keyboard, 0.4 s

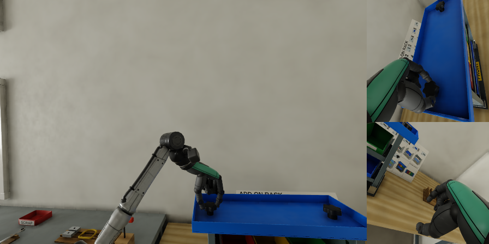R 469 327 135, 13 94 31, 36 -34 87, 33, tips 15 14 125, 15 80 125, 6 43 74, -10 40 66, -21 39 60. L 67 243 479, 0 100 0, -93 0 -38, 17, tips 11 -25 124, 19 -69 126, 6 -45 70, -10 -42 62, -22 -41 56. Base. Head 30 -5. Camera 603, 0 -1 100, 100 5 0

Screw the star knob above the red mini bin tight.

L> x16 thumb -4 -5 1 index 4 4 0
